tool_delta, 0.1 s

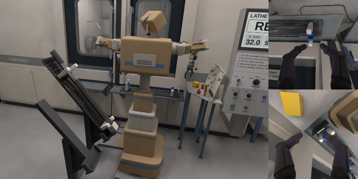R 635 615 1826, -5 100 7, -83 0 -55, 62, tips 0 -40 146, 0 39 147. L -102 628 1906, 15 93 35, -98 8 20, 37, tips 0 28 146, 0 -26 147. Base. Camera 1525, 2 40 92, 100 -4 0

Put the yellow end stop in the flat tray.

R501498501500500500501t500500500i500501500 L499498500500500500499i500500500 B498450500
